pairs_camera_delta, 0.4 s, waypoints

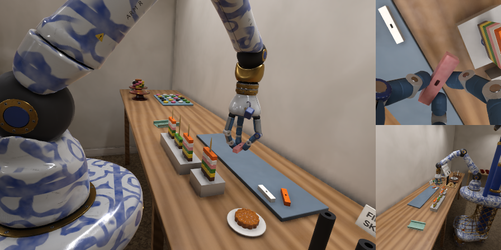R 152 56 652, -6 95 29, -80 -22 56, 19, tips 0 -18 146, 15 9 146, -14 9 146. Base. Camera 383, 7 -95 -31

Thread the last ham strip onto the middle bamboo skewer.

position x=-73 y=-69 z=+56 rotation rx=+1.7 ry=-21.4 rz=-7.0 grip=-15 thumb thumb_x=+0 thumb_y=+4 thumb_z=-2 index index_x=-2 index_y=-2 index_z=-1 middle middle_x=+3 middle_y=-2 middle_z=-1 | base forward=+0 left=+0 turn_left=+0.0
